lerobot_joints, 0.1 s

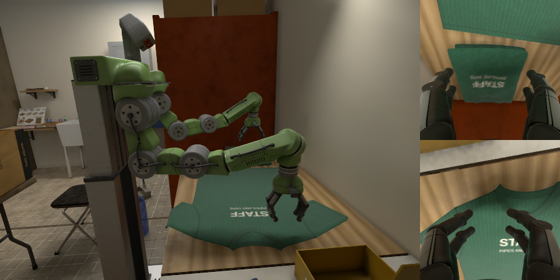R joints 12 3 75 30 128 138 -57, 556 -294 91, 0 1 -100, -99 13 0, 60, tips 18 -38 147, 18 38 147, -18 38 147, -18 -38 147. L joints 14 29 56 33 45 -149 40, 606 390 189, 0 26 -97, -100 1 0, 126, tips 18 74 147, 18 -74 147, -18 -74 147, -18 74 147. Torso joints 665. Base. Camera 278 -934 533, 5 97 -25, 100 -6 -5
{"right_j1.pos": 11.7, "right_j2.pos": 3.5, "right_j3.pos": 74.5, "right_j4.pos": 30.1, "right_j5.pos": 127.7, "right_j6.pos": 138.2, "right_j7.pos": -56.8, "right_grip.pos": 47, "right_thumb_x.pos": 18.4, "right_thumb_y.pos": -37.7, "right_thumb_z.pos": 146.6, "right_index_x.pos": 18.4, "right_index_y.pos": 37.9, "right_index_z.pos": 146.9, "right_middle_x.pos": -18.4, "right_middle_y.pos": 37.8, "right_middle_z.pos": 146.8, "right_ring_x.pos": -18.4, "right_ring_y.pos": -37.8, "right_ring_z.pos": 146.8, "left_j1.pos": 13.7, "left_j2.pos": 28.5, "left_j3.pos": 55.9, "left_j4.pos": 33.3, "left_j5.pos": 45.0, "left_j6.pos": -148.8, "left_j7.pos": 40.0, "left_grip.pos": 100, "left_thumb_x.pos": 18.4, "left_thumb_y.pos": 74.0, "left_thumb_z.pos": 146.6, "left_index_x.pos": 18.4, "left_index_y.pos": -74.1, "left_index_z.pos": 146.5, "left_middle_x.pos": -18.4, "left_middle_y.pos": -74.1, "left_middle_z.pos": 146.5, "left_ring_x.pos": -18.4, "left_ring_y.pos": 74.1, "left_ring_z.pos": 146.5, "t1.pos": 665.3, "forward.pos": 0.0, "left.pos": 0.0, "turn_left.pos": 0.0}

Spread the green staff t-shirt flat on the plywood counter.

{"right_j1.pos": 11.7, "right_j2.pos": 3.5, "right_j3.pos": 74.4, "right_j4.pos": 30.1, "right_j5.pos": 127.8, "right_j6.pos": 138.1, "right_j7.pos": -56.7, "right_grip.pos": 48, "right_thumb_x.pos": 18.4, "right_thumb_y.pos": -37.3, "right_thumb_z.pos": 146.6, "right_index_x.pos": 18.4, "right_index_y.pos": 38.8, "right_index_z.pos": 146.5, "right_middle_x.pos": -18.4, "right_middle_y.pos": 38.6, "right_middle_z.pos": 146.5, "right_ring_x.pos": -18.4, "right_ring_y.pos": -38.7, "right_ring_z.pos": 146.5, "left_j1.pos": 13.6, "left_j2.pos": 28.6, "left_j3.pos": 55.7, "left_j4.pos": 33.4, "left_j5.pos": 44.9, "left_j6.pos": -148.6, "left_j7.pos": 39.9, "left_grip.pos": 100, "left_thumb_x.pos": 18.4, "left_thumb_y.pos": 74.0, "left_thumb_z.pos": 146.6, "left_index_x.pos": 18.4, "left_index_y.pos": -73.1, "left_index_z.pos": 146.5, "left_middle_x.pos": -18.4, "left_middle_y.pos": -73.1, "left_middle_z.pos": 146.5, "left_ring_x.pos": -18.4, "left_ring_y.pos": 73.1, "left_ring_z.pos": 146.5, "t1.pos": 665.4, "forward.pos": -0.1, "left.pos": -0.1, "turn_left.pos": 0.0}
